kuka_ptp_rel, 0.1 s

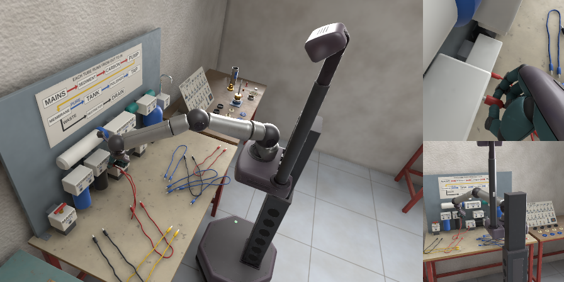R joints -31 76 3 34 -29 69 144, 709 314 177, 35 31 -89, -3 -94 -34, 0, tips 17 38 104, 18 59 107, 6 45 62, -10 43 55, -22 42 51. Torso joints 778. Base. Camera 40 1081 1161, 20 -76 -62, -92 -36 14

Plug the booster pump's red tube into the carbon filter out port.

PTP_REL {A1 0.14, A2 0.89, A3 0.06, A4 -1.80, A5 0.10, A6 0.74, A7 -0.61}
GRIP(0.3)
SET_thumb({thumb_x -0.4, thumb_y -0.7, thumb_z 2.0})
SET_index({index_x -0.3, index_y -0.9, index_z -1.1})
SET_base({forward -0.3, left 0.0, turn_left 0.05})
